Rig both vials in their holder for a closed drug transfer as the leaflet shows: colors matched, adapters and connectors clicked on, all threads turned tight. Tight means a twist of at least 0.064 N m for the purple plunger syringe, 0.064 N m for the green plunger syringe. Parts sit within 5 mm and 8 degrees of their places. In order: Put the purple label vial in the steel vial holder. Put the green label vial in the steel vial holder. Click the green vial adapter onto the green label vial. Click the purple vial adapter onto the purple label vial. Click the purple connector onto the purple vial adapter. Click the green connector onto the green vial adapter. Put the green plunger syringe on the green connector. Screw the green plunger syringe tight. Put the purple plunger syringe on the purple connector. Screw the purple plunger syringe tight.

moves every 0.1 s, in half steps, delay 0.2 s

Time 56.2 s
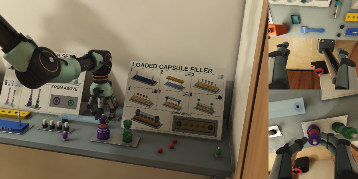C521 R469632522503600497594496466033t500475644i512526646m488526646e431563453 L258576562500600500597500476126t500575645i512426647m488426647e225455524

hold
hold
R497476499t500498500i500502500m500502500
R495456498502500499500
R483448495510498492500
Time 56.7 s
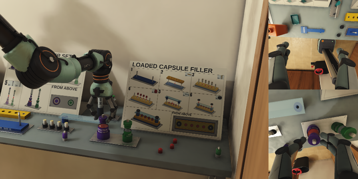C521 R469632522503600497594496466037t500472645i512527646m488527646e431563453 L258576562500600500597500476126t500575645i512426647m488426647e225455524

R469454490520496484500
R450468484527494480500
R434484482527492480500
R417508482520490486500
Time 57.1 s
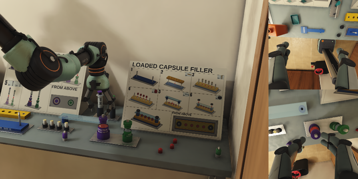C521 R466623522509600504594493467041t500470645i512528646m488529646e434562445 L258576562500600500597500476126t500575645i512426647m488426647e225455524

R406526483511490494500
R407544485496488506500
R420552491484488514500
R436552494477490519500
